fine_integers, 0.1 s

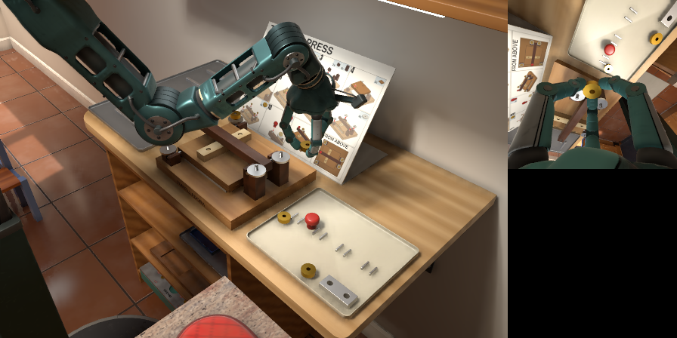R 466 -313 180, -2 0 -100, -99 11 2, 24, tips 0 -20 152, 17 10 152, -18 10 152. Base. Camera -172 -780 723, 57 55 -61, 69 -72 -1
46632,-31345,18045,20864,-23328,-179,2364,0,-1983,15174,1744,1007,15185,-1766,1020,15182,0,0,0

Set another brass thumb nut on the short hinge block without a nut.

45662,-26279,16500,22389,-21939,-398,874,0,-1172,14850,556,372,14583,-542,364,14575,-2,0,-1
